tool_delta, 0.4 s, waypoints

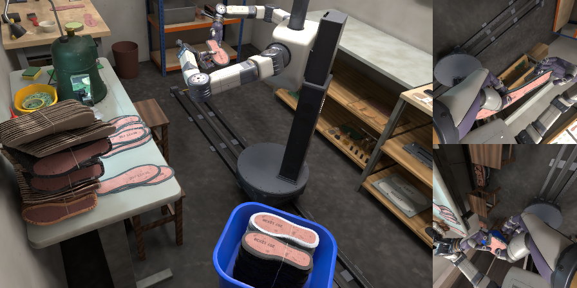R 22 780 1798, -5 -1 -100, -14 99 -1, 46, tips 15 16 125, 21 77 126, 4 78 126, -12 78 122, -27 81 109. L 36 794 1655, 80 -12 59, 4 -97 -24, 0, tips 15 -36 125, 20 -51 126, 4 -50 123, -12 -47 122, -28 -49 110. Base. Camera 1706, 4 65 76, 100 -6 0

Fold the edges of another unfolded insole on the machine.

R500500454500500500500t500500500i500500500m500500500r500500500l500499500 L496513468506526502500t501482493i500509496m500501499r500502499l500500500 B500500500
